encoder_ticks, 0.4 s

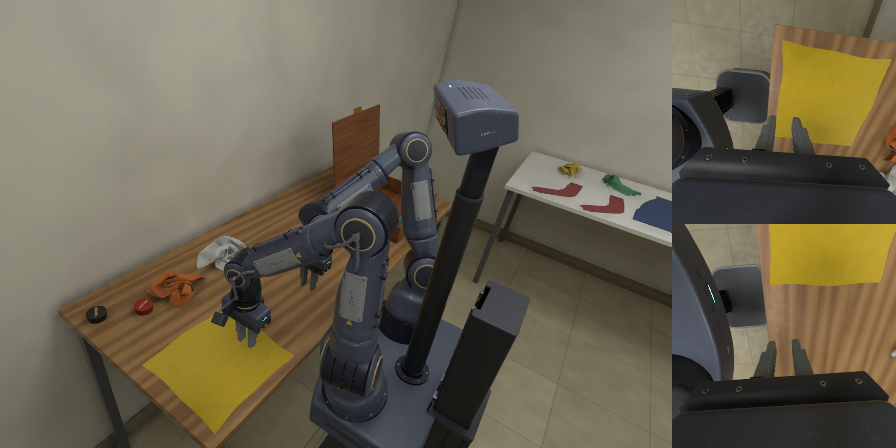R joints -25 26 18 114 -27 58 -30, 328 -17 211, 0 0 -100, 100 1 0, 22. L joints -78 23 -89 125 4 52 -102, 326 239 212, 0 0 -100, 100 1 0, 22. Torso joints 593. Base. Camera -150 725 1006, 41 -73 -55, -83 -54 11
1766,2345,2256,3349,1739,2707,1702,22,1157,2312,1036,3467,2098,2634,889,22,593,0,0,2048

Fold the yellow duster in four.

1768,2343,2256,3351,1740,2706,1700,22,1155,2314,1037,3467,2099,2635,891,22,593,-2,71,2051
